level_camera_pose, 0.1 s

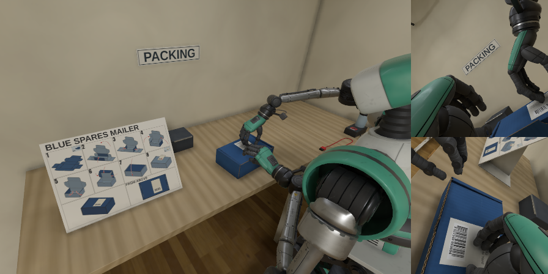R 239 561 871, 6 100 2, -94 7 -33, 30, tips 15 24 124, 21 68 125, 4 70 125, -12 71 122, -27 72 109. L 203 529 728, -55 49 67, 31 87 -38, 21, tips 15 -29 124, 21 -65 125, 4 -64 125, -12 -65 121, -27 -67 109. Base. Camera 1456, 2 52 85, 100 -3 0
R560640468506600502406507467030t500500500i500500500m500500500r500500500l500500500 L551632432445549567531587462021t500500500i500500500m500500500r500500500l500500500 B500500500

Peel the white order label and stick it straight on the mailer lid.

R561641467508600502406508467031t500500501i500502501m500501501 L551632432445550567531587462021
